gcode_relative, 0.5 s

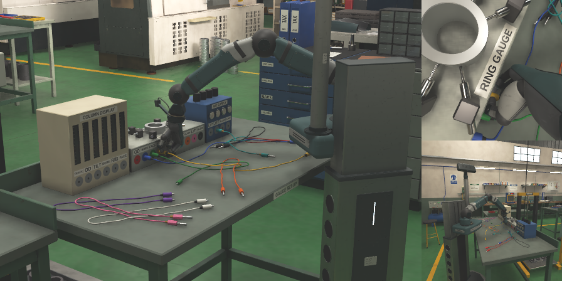R 297 627 31, -18 66 -73, 33 -66 -67, 0, tips 13 35 105, 19 55 108, 7 46 62. Base. Camera -1984 1044 767, 93 -25 -28, -26 -97 0

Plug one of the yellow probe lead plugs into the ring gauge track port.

G91 G1 X-6.1 Y-5.9 Z0.6 A-0.1 B0.1 C-0.1 S3.0
M100 (thumb) -7.1 -23.4 15.1
M100 (index) -5.2 24.6 17.8
M100 (base) 0.3 0.0 -0.1
